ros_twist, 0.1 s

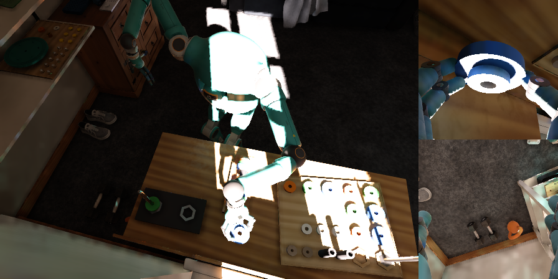R 225 -435 190, -1 -1 -100, 0 100 -1, 126, tips 0 -75 146, 12 74 147, -12 74 147. L 629 445 179, 32 36 -88, -82 57 -6, 63, tips 0 43 145, 12 -40 146, -12 -34 146. Base. Camera 775 450 1181, -37 -30 -88, -56 83 -4

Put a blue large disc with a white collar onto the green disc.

right_twist: {linear: {x: 0.000, y: 0.000, z: 0.000}, angular: {x: 0.00, y: 0.00, z: 0.00}}
right_gripper: {position: 0.126}
right_thumb: {thumb_x: 0.000, thumb_y: 0.000, thumb_z: 0.000}
right_index: {index_x: 0.000, index_y: 0.000, index_z: 0.000}
right_middle: {middle_x: 0.000, middle_y: 0.000, middle_z: 0.000}
left_twist: {linear: {x: 0.136, y: -0.183, z: 0.091}, angular: {x: 0.02, y: -0.01, z: -0.62}}
left_gripper: {position: 0.048}
left_thumb: {thumb_x: 0.000, thumb_y: 0.000, thumb_z: 0.000}
left_index: {index_x: 0.000, index_y: 0.000, index_z: 0.000}
left_middle: {middle_x: 0.000, middle_y: 0.000, middle_z: 0.000}
cmd_vel: {linear: {x: 0.000, y: 0.000}, angular: {z: 0.00}}
